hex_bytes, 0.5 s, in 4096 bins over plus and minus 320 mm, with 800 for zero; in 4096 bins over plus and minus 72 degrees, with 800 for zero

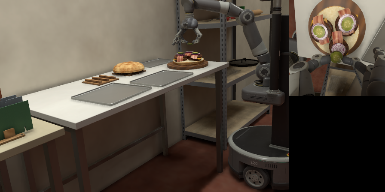R 297 257 2120, 0 100 1, -86 -1 51, 30, tips 0 -28 158, 30 112 166, 0 25 159, -30 113 166. Base. Camera 1252, -2 28 96, 100 8 0

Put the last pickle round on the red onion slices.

8088238AF80D8067F2D1F800800800800800800800800800800800800800800800
